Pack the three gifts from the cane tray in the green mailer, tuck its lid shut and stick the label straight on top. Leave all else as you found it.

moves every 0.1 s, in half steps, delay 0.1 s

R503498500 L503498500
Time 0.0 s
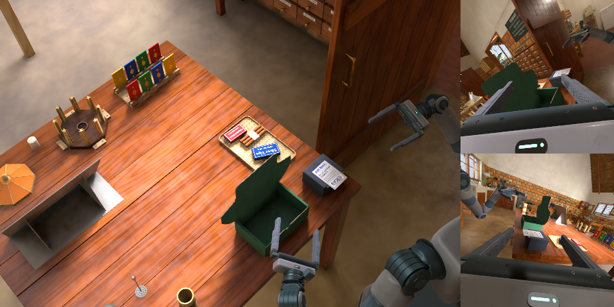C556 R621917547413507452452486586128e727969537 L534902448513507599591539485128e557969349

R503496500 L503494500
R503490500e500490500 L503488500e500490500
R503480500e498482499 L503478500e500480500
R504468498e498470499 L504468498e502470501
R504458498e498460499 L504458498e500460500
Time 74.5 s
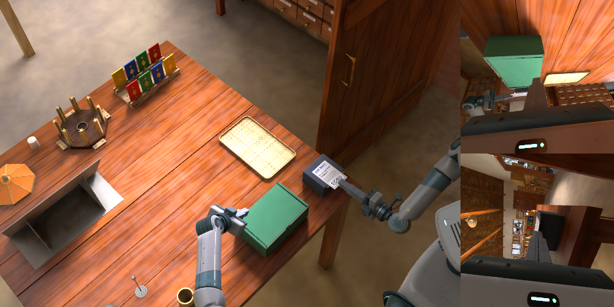C556 R581941512431508572506600494000e684887505 L491924474541571557419500559000e473861352

hold
R511478488
R522454476e519480508
R530432465e525474510
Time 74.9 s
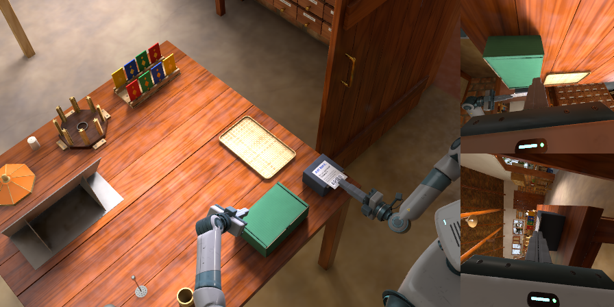C556 R582940511431508572506600494000e684887505 L491925474541571557419500559000e473861352

R523426457e519478508
R488436450e488500504
R451448441e448522498
R416466436502498501500e410542493
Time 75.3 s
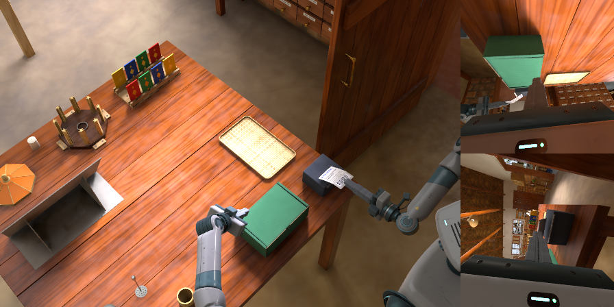C556 R583928504431509571506600493000e688883506 L492924474541571557419500559000e473861352

R398478433e390550486
R389484432e380552479
R386486432e377548473
R386488432500498500500e378542468
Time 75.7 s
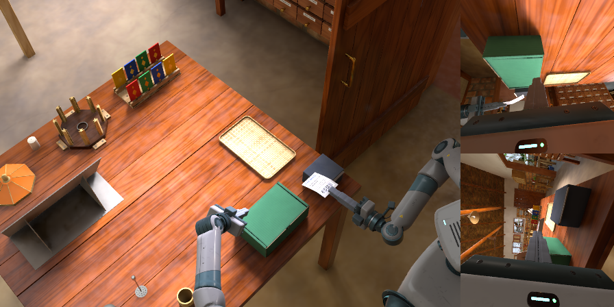C556 R566925493430509571506600494000e671891504 L491925474541571557419500559000e473861352

R387490435e380536465
R392494439e386532461
R395498444e392526459
R401502450e401522457 L503498500
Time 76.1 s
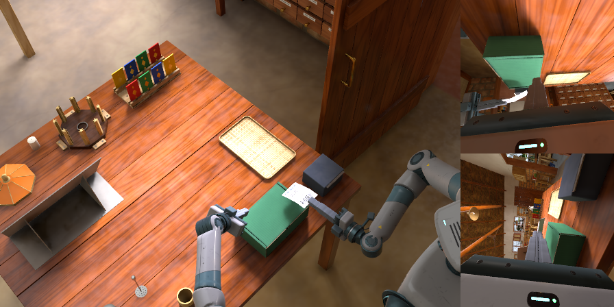C556 R547924482430509571506600494000e650898498 L491925474541571557419500559000e473861352

R403504454e409518456
R403506457e413514453
R409508458e419510455
R437506471
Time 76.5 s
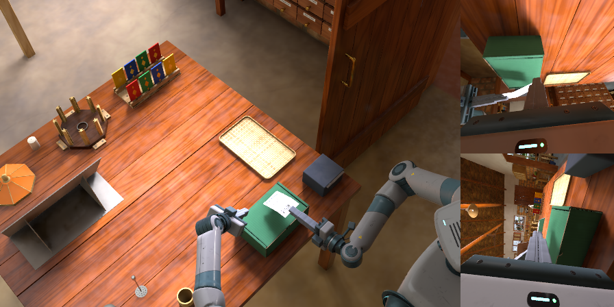C556 R529925474430508571506600494000e634902489 L491925474541571557419500559000e473861352

hold
hold
R503498500
hold
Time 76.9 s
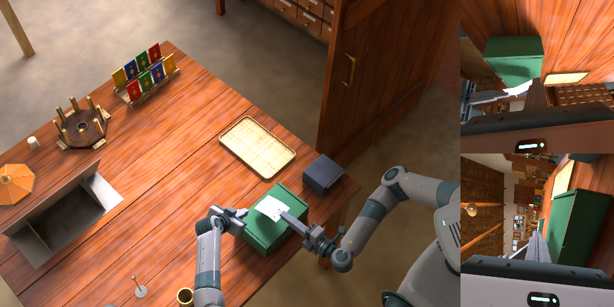C556 R523925471430509571506600494000e627903485 L491925474541571557419500559000e473861352

hold
R501514498498500499500 L536506515500498500500e503502520
R503528500497500498500 L572516533e509506536
R504538498495500494500 L601530551500498500500e515514555
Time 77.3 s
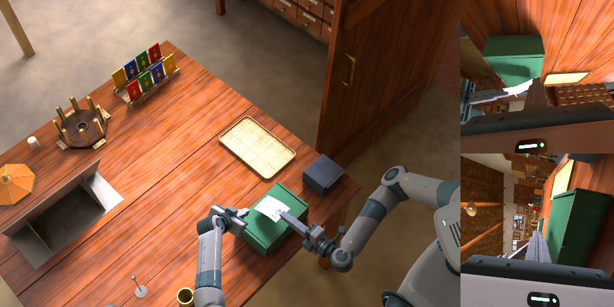C556 R523927471430509570507600493000e627903485 L494925475541571557419500558000e473861352

R506538499491500491500 L603540555e521522564
R505532496488500489500 L586546548e525530559
R505526496486500488500 L561546535e524530546
R504516498 L532542517e519528528
